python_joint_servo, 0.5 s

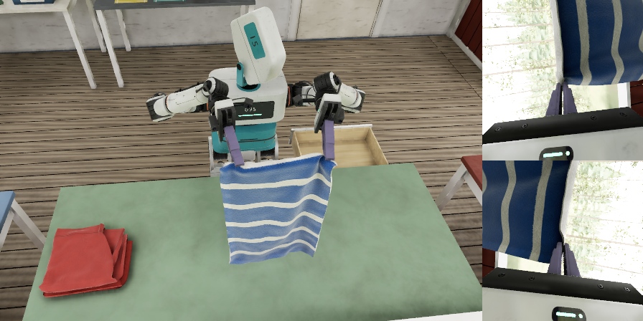R joints 124 23 -76 69 60 -65 -45, 683 -108 1424, 97 17 -19, 20 -1 98, 6. L joints 121 26 -70 69 60 -65 -51, 686 133 1425, 96 -19 -19, -20 0 -98, 4. Torso joints 303. Base. Camera 1282 -177 2125, -65 8 -75, 11 99 1
right.servo_j([2.169, 0.403, -1.327, 1.203, 1.056, -1.126, -0.791])
right.gripper.move(0.006)
left.servo_j([2.112, 0.450, -1.228, 1.209, 1.050, -1.137, -0.895])
left.gripper.move(0.004)
torso.move(0.303)
base.move(0.000, 0.000, 0.000)

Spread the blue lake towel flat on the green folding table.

right.servo_j([2.122, 0.334, -1.326, 1.018, 1.005, -0.973, -0.877])
right.gripper.move(0.007)
left.servo_j([2.076, 0.362, -1.227, 1.012, 1.000, -0.985, -0.974])
left.gripper.move(0.000)
